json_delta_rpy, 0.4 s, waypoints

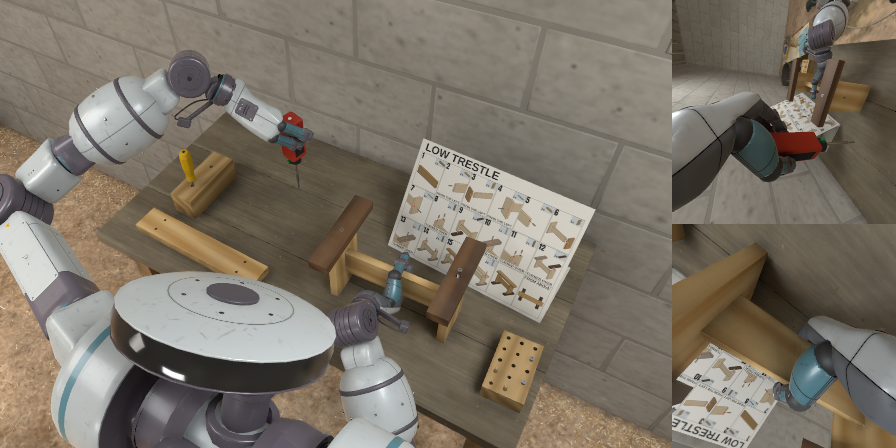R 676 20 99, 98 8 17, 17 2 -99, 25, tips 22 29 150, 30 81 151, 6 67 151. L 687 313 381, 68 -17 -71, 25 97 0, 35, tips 22 -30 153, 32 -85 154, 7 -86 154. Base. Camera -73 -300 1222, 53 36 -77, 51 -86 -4

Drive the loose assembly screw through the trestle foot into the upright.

{"right": {"position": {"x": 0.0, "y": -0.2, "z": 0.0}, "rotation": {"roll": -0.4, "pitch": 0.2, "yaw": 0.1}, "grip": 0.08, "thumb": {"thumb_x": 3.8, "thumb_y": 43.0, "thumb_z": -14.0}, "index": {"index_x": -0.3, "index_y": -16.5, "index_z": -3.8}, "middle": {"middle_x": 0.4, "middle_y": -7.6, "middle_z": -2.8}}, "left": {"position": {"x": -13.6, "y": -95.1, "z": 28.2}, "rotation": {"roll": -0.4, "pitch": -0.1, "yaw": -1.6}, "grip": 0.17, "thumb": {"thumb_x": 7.0, "thumb_y": -50.0, "thumb_z": -22.0}, "index": {"index_x": -2.0, "index_y": 34.0, "index_z": -13.0}, "middle": {"middle_x": -0.1, "middle_y": 18.1, "middle_z": -7.0}}}
